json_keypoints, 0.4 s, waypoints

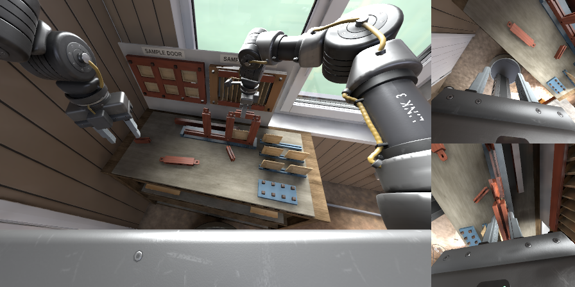R 631 -130 244, 1 0 -100, 98 -21 0, 21. L 379 260 389, 0 0 -100, 29 -96 0, 56. Base. Head 0 54. Camera 123 0 708, 58 0 -81, 0 -100 0
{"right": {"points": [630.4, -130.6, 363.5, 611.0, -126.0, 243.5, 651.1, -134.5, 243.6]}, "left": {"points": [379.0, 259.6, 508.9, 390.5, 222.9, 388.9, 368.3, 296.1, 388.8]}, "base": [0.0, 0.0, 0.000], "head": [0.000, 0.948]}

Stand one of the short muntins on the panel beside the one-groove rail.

{"right": {"points": [630.0, -130.5, 313.8, 621.0, -128.1, 193.8, 640.5, -132.2, 193.9]}, "left": {"points": [378.9, 259.7, 508.9, 390.4, 223.1, 389.0, 368.1, 296.2, 388.9]}, "head": [0.001, 0.948]}
